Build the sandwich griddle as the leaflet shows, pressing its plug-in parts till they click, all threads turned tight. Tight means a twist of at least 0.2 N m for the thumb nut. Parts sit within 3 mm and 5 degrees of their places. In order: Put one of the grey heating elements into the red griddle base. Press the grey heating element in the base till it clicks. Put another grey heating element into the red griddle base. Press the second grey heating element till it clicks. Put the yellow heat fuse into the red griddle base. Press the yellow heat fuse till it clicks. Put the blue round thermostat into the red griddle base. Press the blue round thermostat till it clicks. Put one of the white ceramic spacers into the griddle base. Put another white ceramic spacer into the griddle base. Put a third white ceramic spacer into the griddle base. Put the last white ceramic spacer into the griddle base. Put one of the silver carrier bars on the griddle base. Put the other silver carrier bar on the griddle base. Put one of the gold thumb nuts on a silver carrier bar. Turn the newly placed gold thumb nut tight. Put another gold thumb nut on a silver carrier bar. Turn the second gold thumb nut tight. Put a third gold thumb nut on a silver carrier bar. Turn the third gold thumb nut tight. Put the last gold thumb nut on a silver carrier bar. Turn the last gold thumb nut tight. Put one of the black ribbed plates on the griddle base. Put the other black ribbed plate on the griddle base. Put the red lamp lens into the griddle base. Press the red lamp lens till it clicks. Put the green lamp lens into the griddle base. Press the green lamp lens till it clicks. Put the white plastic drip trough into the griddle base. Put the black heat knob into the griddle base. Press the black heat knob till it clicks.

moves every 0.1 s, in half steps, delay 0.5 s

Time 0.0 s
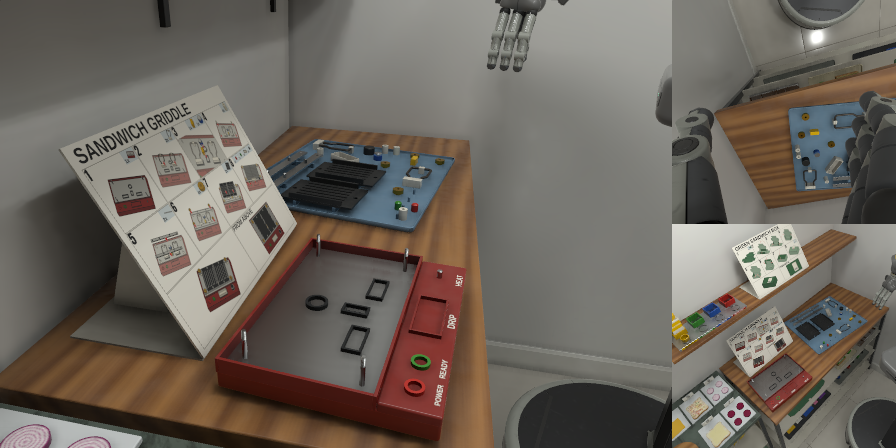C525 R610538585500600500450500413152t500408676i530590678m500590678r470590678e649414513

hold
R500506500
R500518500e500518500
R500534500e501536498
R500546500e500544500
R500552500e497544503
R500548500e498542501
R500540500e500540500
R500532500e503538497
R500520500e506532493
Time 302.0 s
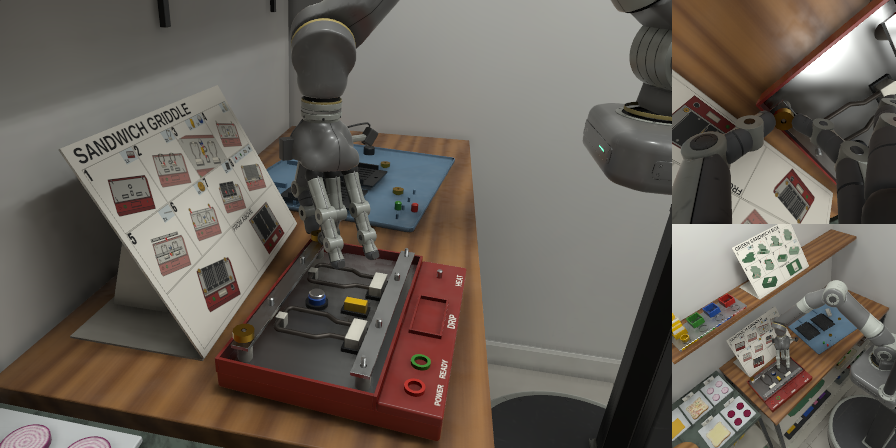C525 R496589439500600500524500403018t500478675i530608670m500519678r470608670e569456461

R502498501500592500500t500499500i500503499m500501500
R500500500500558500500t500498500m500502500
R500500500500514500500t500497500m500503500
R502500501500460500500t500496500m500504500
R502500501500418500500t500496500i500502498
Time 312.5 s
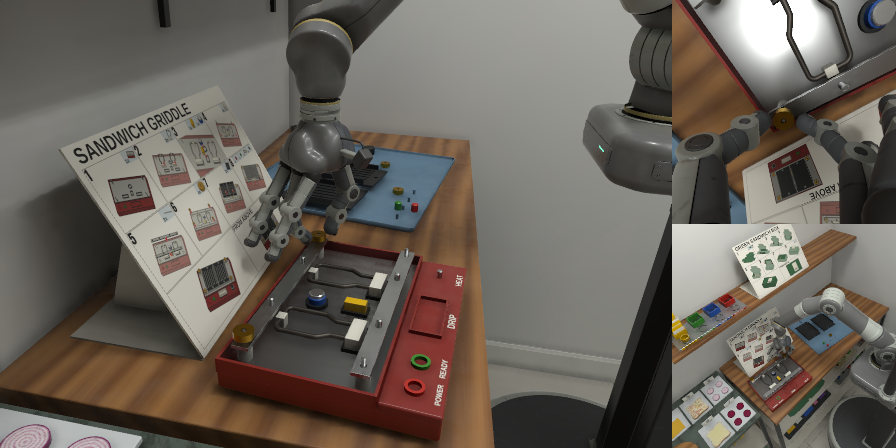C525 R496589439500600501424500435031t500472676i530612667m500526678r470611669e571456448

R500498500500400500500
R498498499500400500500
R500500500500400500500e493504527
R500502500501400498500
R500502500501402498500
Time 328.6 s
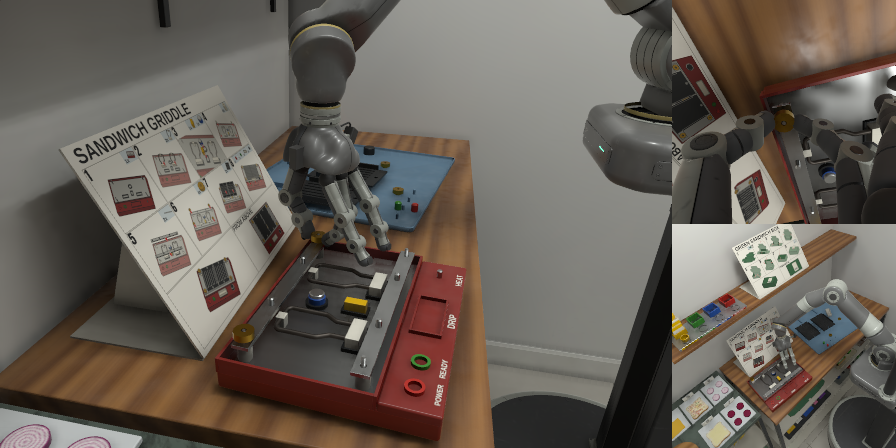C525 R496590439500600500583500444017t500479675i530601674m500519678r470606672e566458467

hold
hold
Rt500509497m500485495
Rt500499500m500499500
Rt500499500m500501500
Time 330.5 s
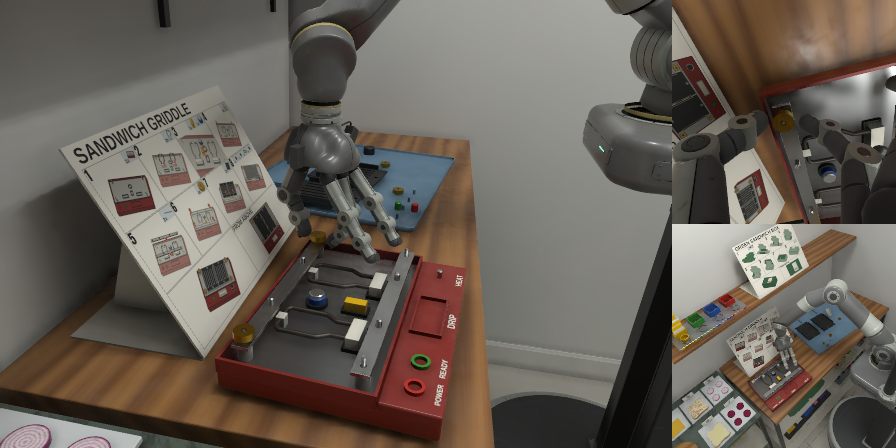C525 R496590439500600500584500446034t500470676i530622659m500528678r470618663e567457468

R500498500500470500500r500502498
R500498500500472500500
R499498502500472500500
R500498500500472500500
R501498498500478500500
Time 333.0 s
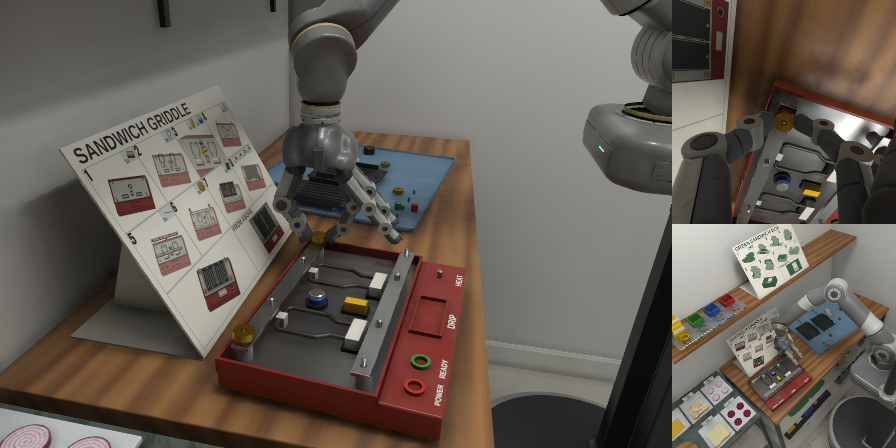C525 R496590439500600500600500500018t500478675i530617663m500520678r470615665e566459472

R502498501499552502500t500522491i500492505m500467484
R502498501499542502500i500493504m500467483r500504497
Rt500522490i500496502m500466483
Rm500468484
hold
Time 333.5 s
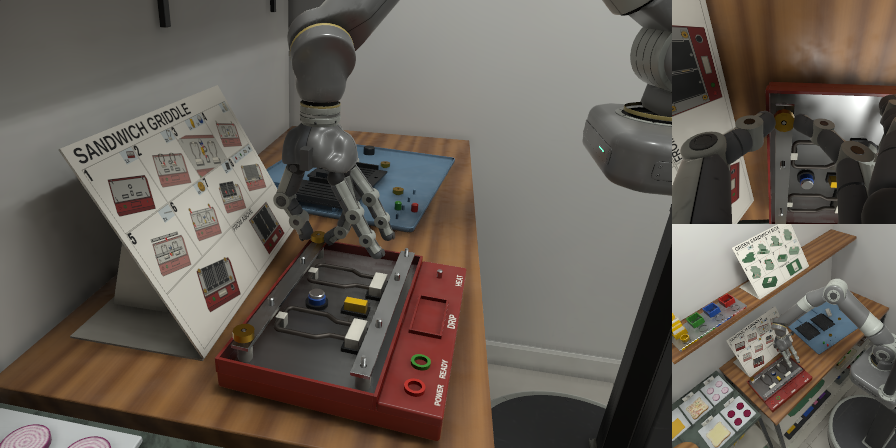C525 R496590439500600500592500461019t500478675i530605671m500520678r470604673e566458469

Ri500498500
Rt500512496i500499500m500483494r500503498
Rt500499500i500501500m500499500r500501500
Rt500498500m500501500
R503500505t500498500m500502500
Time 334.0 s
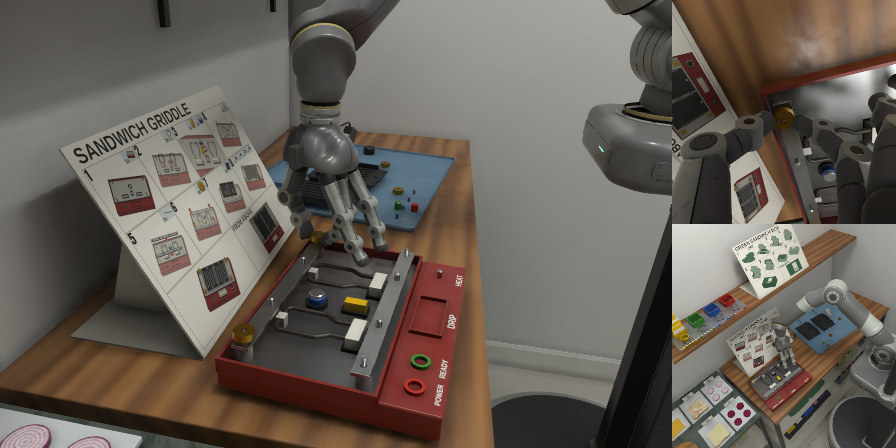C525 R496590439499600500583501444019t500477675i530597675m500519677r470601674e567457467

Rt500497499m500503499
Rt500495500i500507496m500506500r500507496
Ri500514491m500507500r500513491
Ri500519487m500504501r500515489
Ri500515490r500514489
Ri500512491r500510492
R500500500500496500500i500507494r500506494
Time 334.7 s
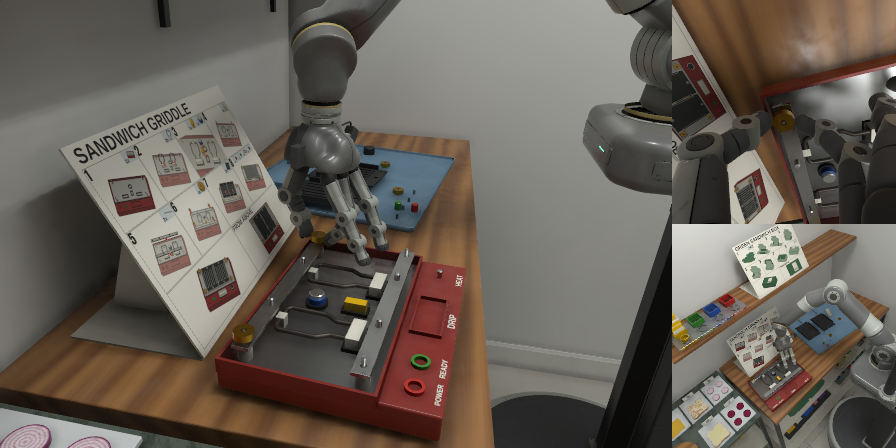C525 R496590439499600500583501444027t500473675i530600674m500524677r470604673e567457467

R500498500500490500500r500503497
R500498500500482500500i500502498r500502498
R500498500500474500500
R500498500501472498500i500501499
R500498500501472498500
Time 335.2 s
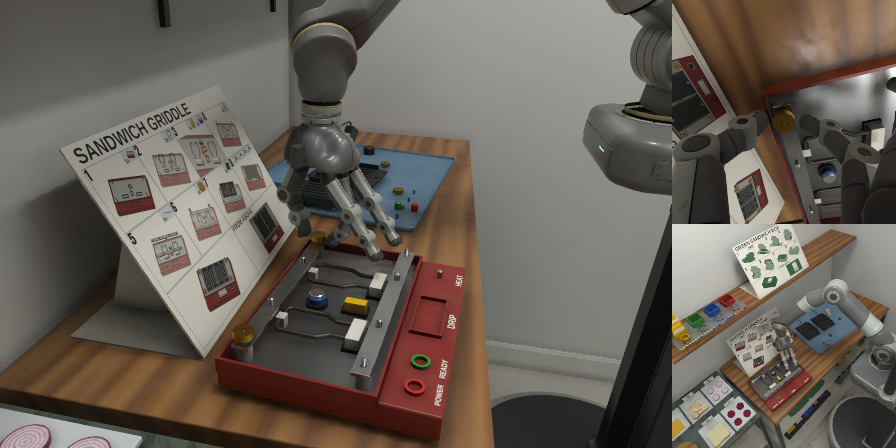C525 R496590439499600500584501446034t500470676i530622659m500528678r470622659e567457467

R500498500500470500500
R502498501500470500500
R502498501500472500500
R500498500500472500500
R500498500500474500500
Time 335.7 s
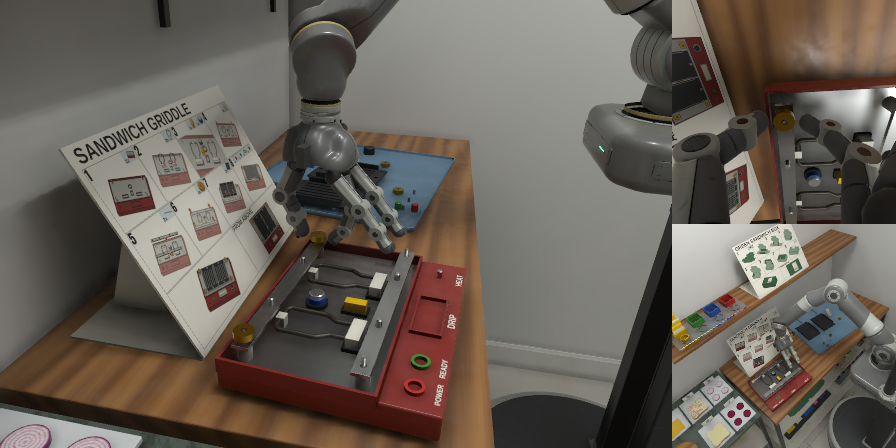C525 R496589439500600500594500466034t500470676i530624657m500528678r470624657e566458470

R500498500500478500500
R500502500500486500500
R500506500500494500500
R500508500
hold
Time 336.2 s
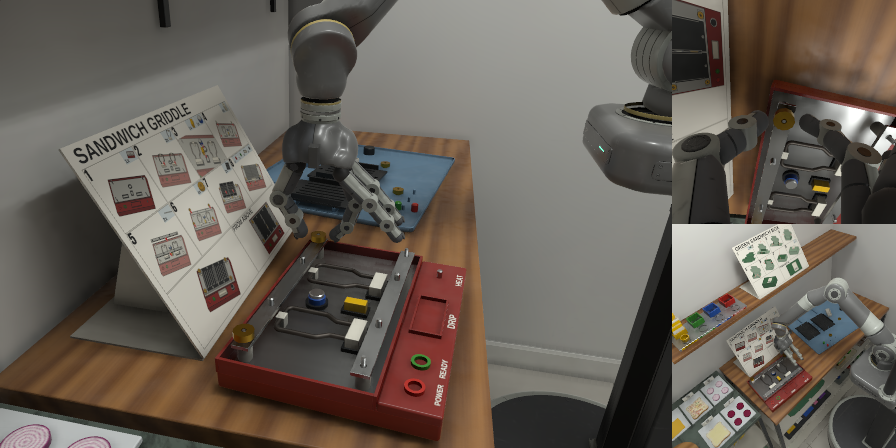C525 R496589439500600500600500493034t500470676i530624657m500528678r470624657e566458472

hold
hold
Rt500508500m500495500
Rt500509500
Rt500504500m500495500
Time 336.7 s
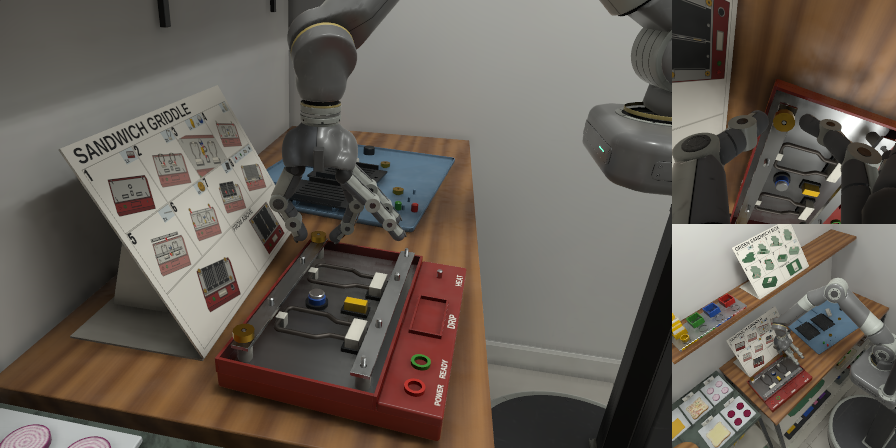C525 R496590439500600500600500500034t500470676i530624657m500528678r470624657e565459473

Rt500504500m500495500
Rt500501500m500499500
Rt500508497i500498502m500487495r500497502
Rt500519492i500493506m500472487r500493506
Rt500526488i500493506m500462480r500492506
R500498500500512500500i500492506m500465482r500492506
R500498500500532500500i500492506m500464482r500492506
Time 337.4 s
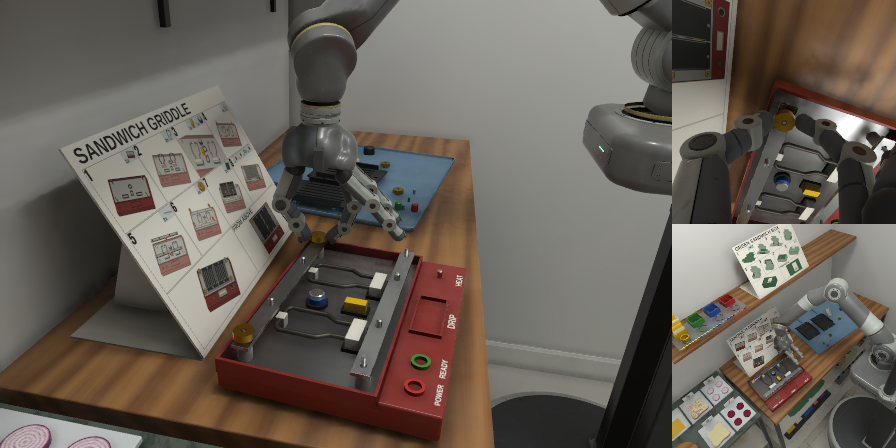C525 R496590439500600500600500500022t500477676i530624657m500522678r470624657e565459473

R502498501500546500500t500524489i500492506m500465482r500492505
R502498501499552502500t500523490i500492505m500465483r500492505
R502498501499552502500i500492505m500466483r500492505
R502498501500552500500i500492505r500492504
R500498500500540500500t500523490i500492505r500492504
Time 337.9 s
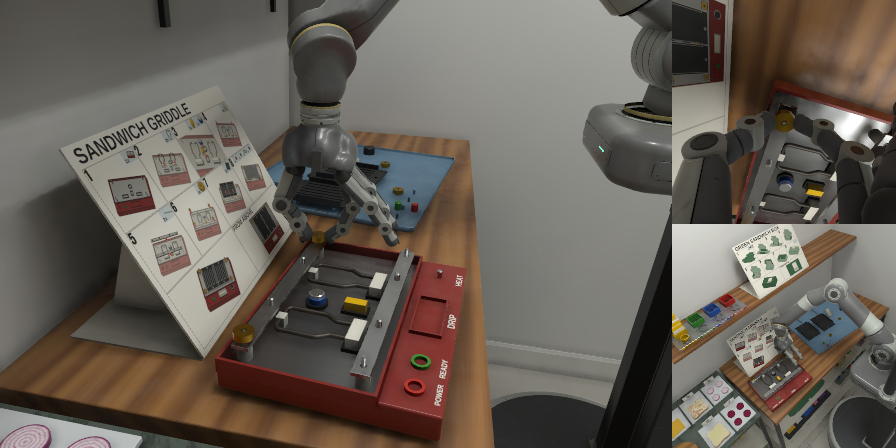C525 R496590439500600500599500489017t500479675i530615665m500519677r470614665e566459472

R500498500500520500500i500493504m500467484r500493504
hold
Rr500495503
Ri500498500
Rt500512496i500499500m500482493r500499500
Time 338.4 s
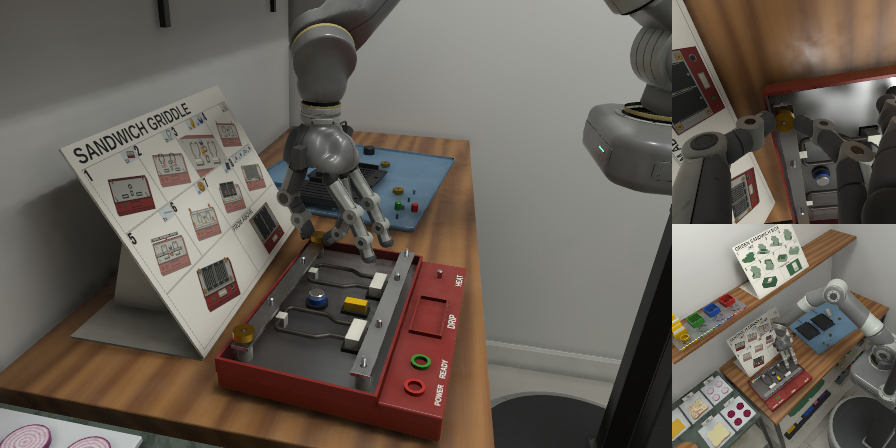C525 R496590439500600500585501447017t500479675i530602673m500520677r470601672e567458468

Rt500501500i500501500m500499500r500502499
Rt500499500m500501500
Rt500498500i500501500m500502500
Rt500497499m500503499
Rt500494500i500507496m500505500r500508496
Rt500493500i500514491m500505500r500516491
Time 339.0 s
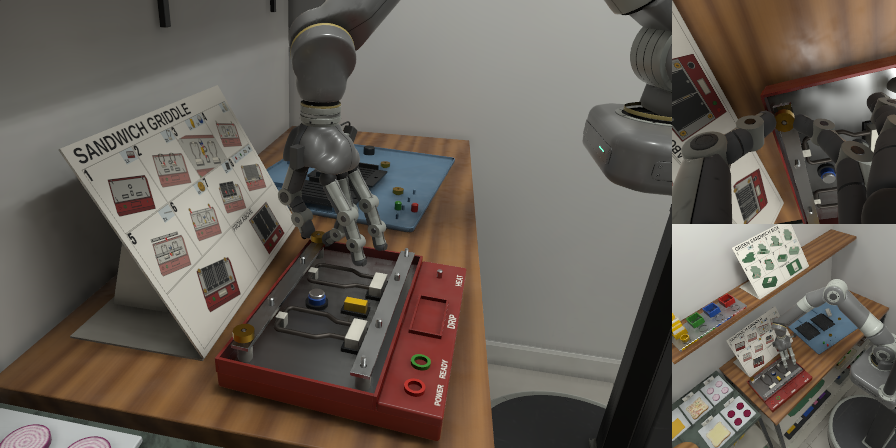C525 R496590439500600500584500445018t500478675i530597675m500520677r470595676e567458468

Rt500495501i500515490r500519488
Ri500515490r500516489
Ri500513490r500512491
R502492501r500508494
R502480501i500505495
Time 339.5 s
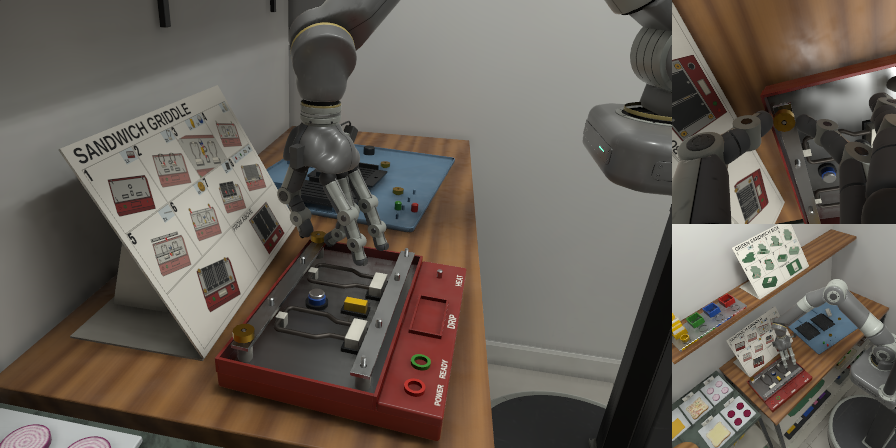C525 R496590439500600500583501444031t500472675i530605671m500526678r470605671e567457468

R501464504500502500500e518482496
R504452509r500501499
R512456524500510500500i500501499
R522472549500522500500
R534488573500534500500
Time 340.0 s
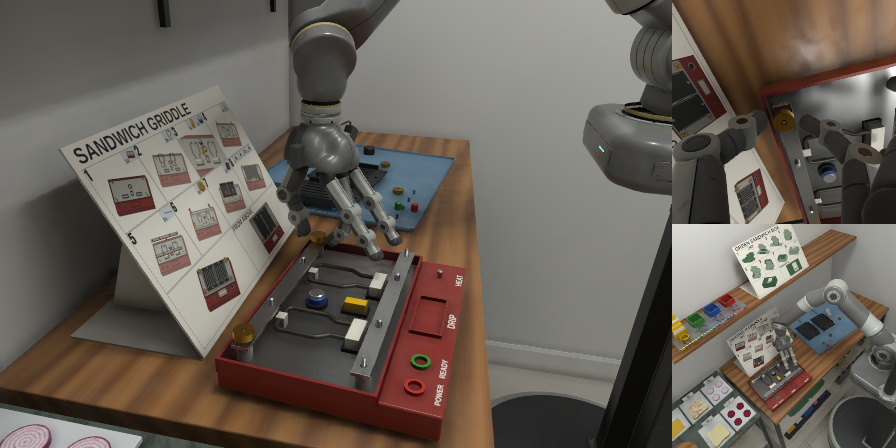C525 R496589439500600500583501444035t500470676i530622659m500528678r470624658e568456468

R543496594500548500500
R550500606499556498500
R555500612499558498500
R555500614500558500500
R555500614500558500500
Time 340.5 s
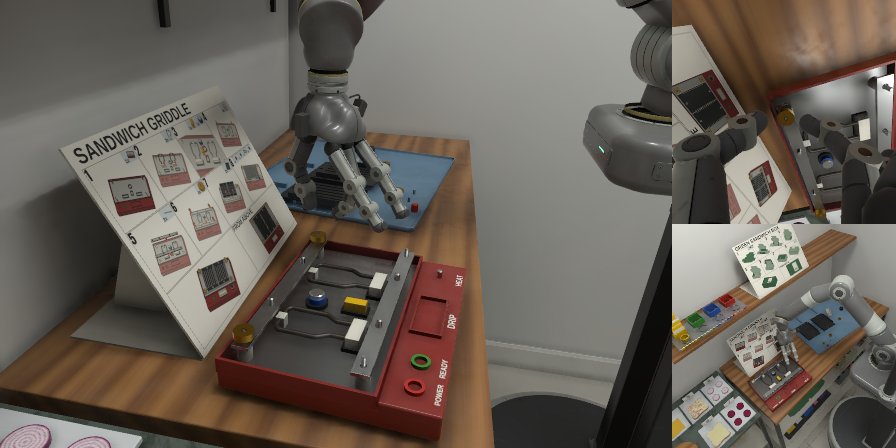C525 R501579450499600500573501432035t500469676i530624657m500528678r470623658e576448471

R553500613501558498500
R553500613501558498500
R553500611501558498500e524488519
R555498612501558498500
R552506609501554498500
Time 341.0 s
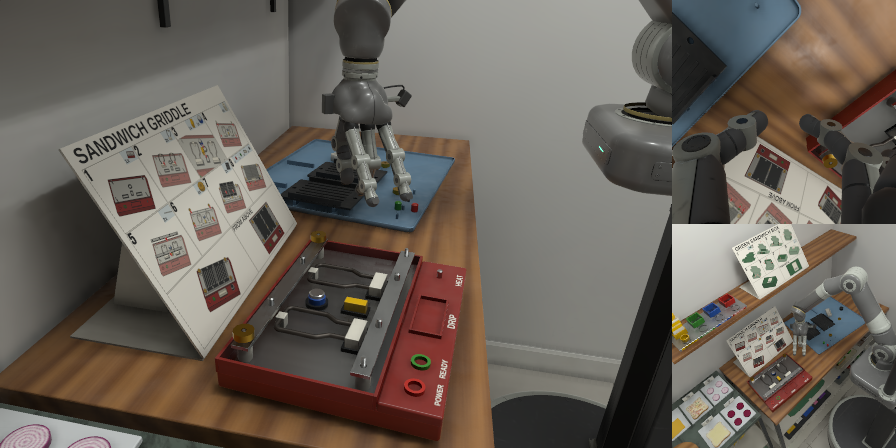C525 R515579480499600500526500403035t500469676i530624657m500528678r470623658e587441480

R548516606502550501500
R542530590502540501500
R532548566501524498500
R522552543501512498500
R510540523
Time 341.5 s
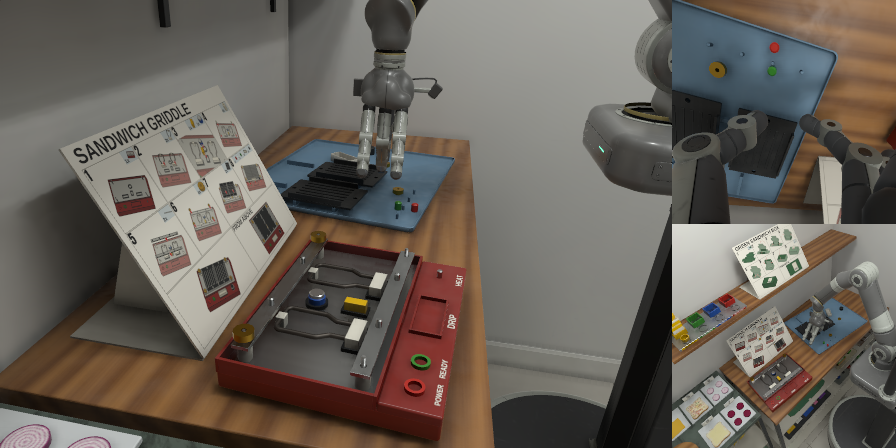C525 R529579508500600499476499403035t500469676i530624657m500528678r470623658e593438487

R506522510
R501508502502500501500
hold
R500500500
hold
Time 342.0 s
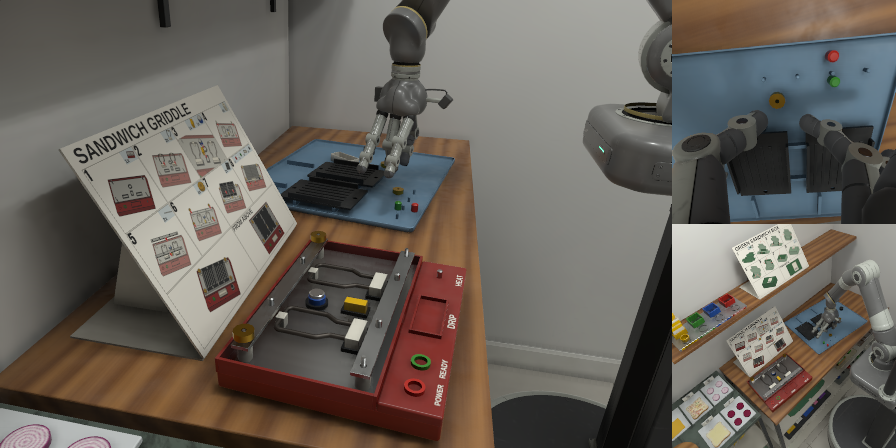C525 R538590527500600499451500413035t500469676i530624657m500528678r470623658e589443496

R500506500
R501520498
R501532498
R502542501
R500540500499500502500
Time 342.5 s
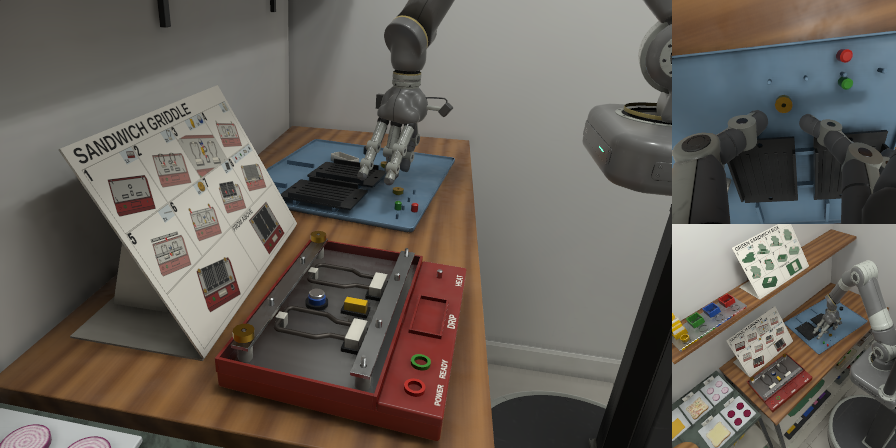C525 R538592528500600500451500413035t500469676i530624657m500528678r470623658e588443496

R500534500
R502522499
hold
R501504498t500504500m500497501
Rt500505500m500496501
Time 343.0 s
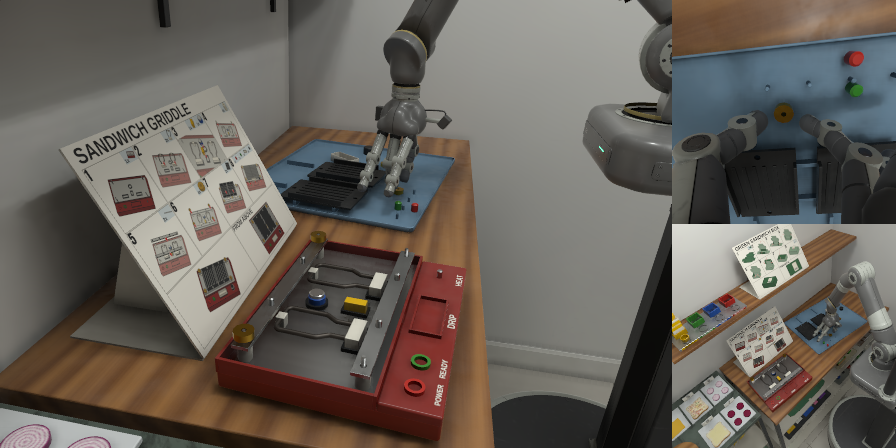C525 R538601528500600500451500413035t500469676i530624657m500528678r470623658e584448500

Rt500505500m500495500
Rt500505500m500494500
Rt500505500m500494500
Rt500505500m500495500
Rt500505500m500495500
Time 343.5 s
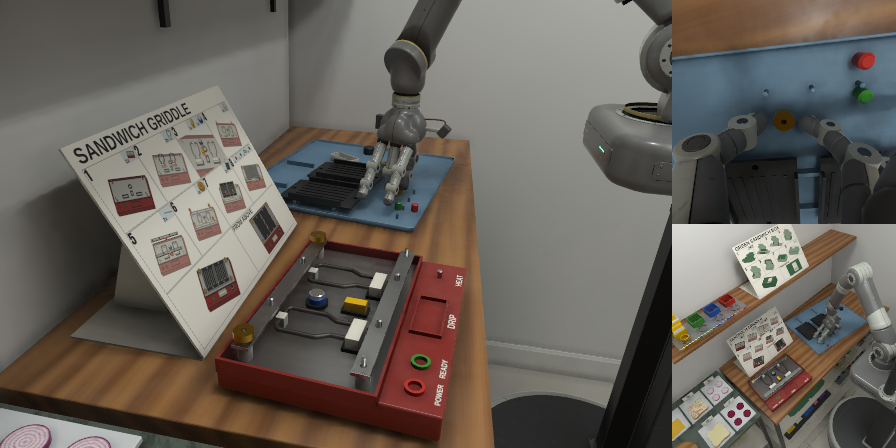C525 R538603528500600500451500413031t500471676i530624657m500526678r470623658e582449500

Rt500502499m500497499r500501499
Rt500505498i500498502m500492497r500499501
Rt500509497i500495504m500486495r500495504
Rt500510496i500492506m500486494r500491507
Rt500510497i500492506m500486495r500492506
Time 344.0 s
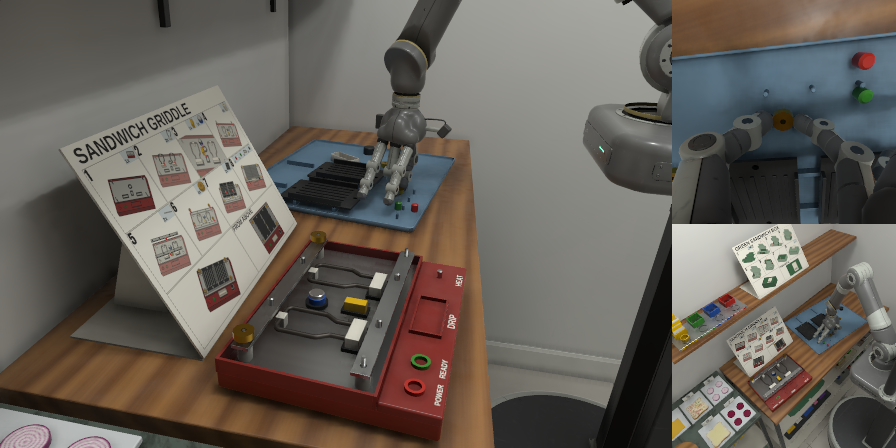C525 R538602528500600501451500413021t500476676i530624657m500520679r470623658e582449500

Ri500492506r500492506
Ri500492505r500492505
Ri500492505r500492505
R499500498i500492505r500492505
R499490498r500492505
R499476498t500510497i500494504r500493504
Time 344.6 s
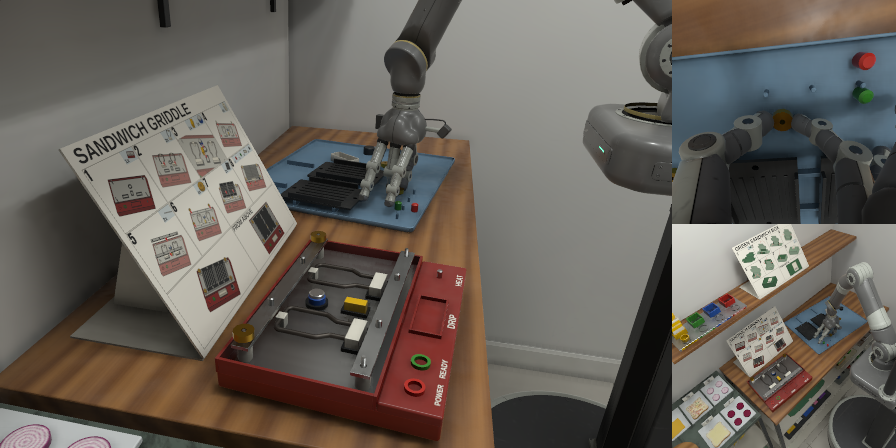C525 R538603528500600501451500413018t500476675i530616663m500518678r470614665e582449500

R500454492500498500500i500494504r500496502
R497436479500496500500i500494504r500498501
R493424455498490499500i500493504r500498501
R489422433498482499500
R484436411500472500500e536464443
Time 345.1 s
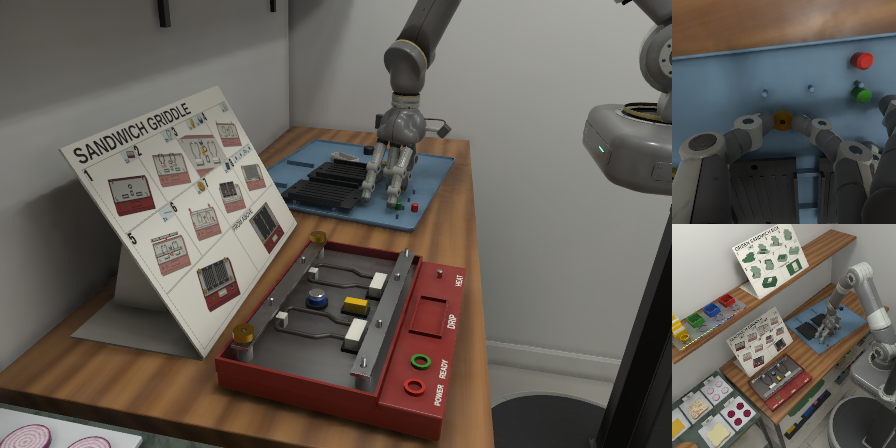C525 R538600528500600500451500413018t500477676i530604671m500518678r470601674e584448500

R483456394501462498500
R481480385501452498500
R479494385500448500500
R481500383498448499500
R480500379498446499500
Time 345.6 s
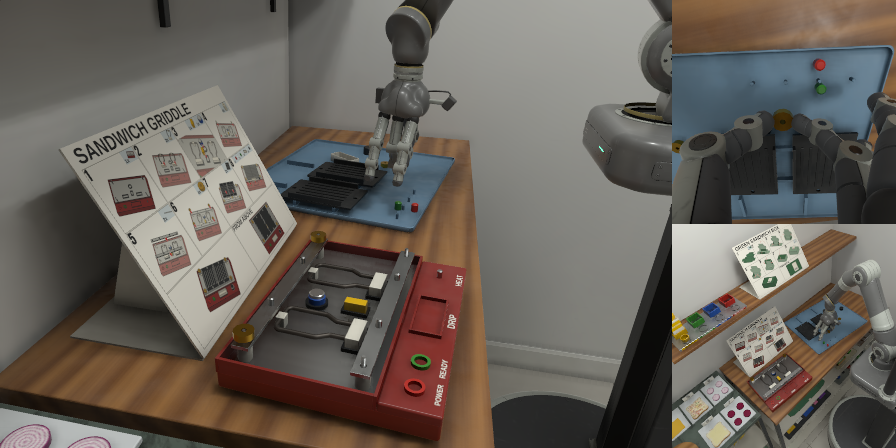C525 R536583516499600500461499408018t500477676i530596676m500518678r470598675e595437488

R480500381498446499500
R480500381498446499500
R481500383500446500500
R479500383499446502500
R480500381498448501500
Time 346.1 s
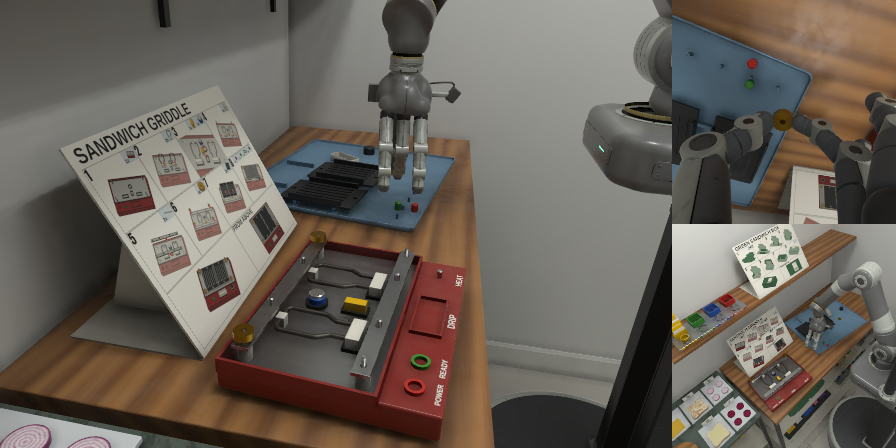C525 R531579481500600500512500401018t500477676i530595676m500518678r470598675e595435478

R482500381498448501500e472518464
R479500383498446501500e471520459
R482500381500446500500e469524463
R480500381500446500500e466528464
R479500383498448501500
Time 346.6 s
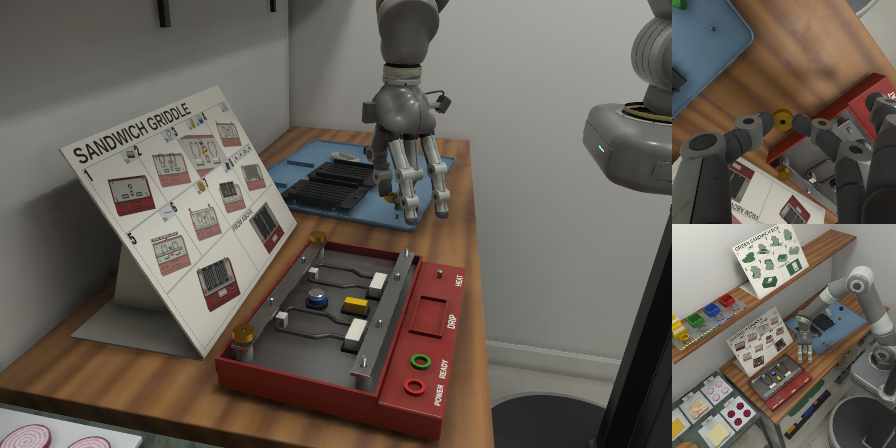C525 R526579451500600500556500417018t500477676i530595676m500518678r470598675e590438470

R481500383498448501500
R482500381499446502500
R480500381499446502500
R480500381498446501500
R481500385498448501500
